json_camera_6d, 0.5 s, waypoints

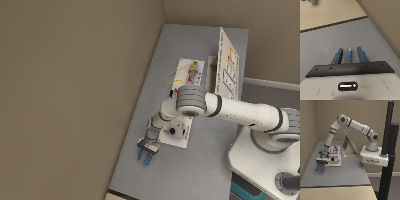R -35 333 1032, -28 92 28, -87 -37 34, 46. Base. Camera 1940, -19 -42 -89
{"arm": {"position": [-0.035, 0.333, 1.032], "rotation": [-0.416, 0.152, -0.897, -0.866, -0.367, 0.340], "gripper": 0.046}, "base": [0.000, 0.000, 0.000]}

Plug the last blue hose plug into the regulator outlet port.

{"arm": {"position": [-0.030, 0.345, 1.052], "rotation": [-0.381, 0.165, -0.910, -0.896, -0.311, 0.318], "gripper": 0.031}, "base": [0.000, 0.000, 0.000]}
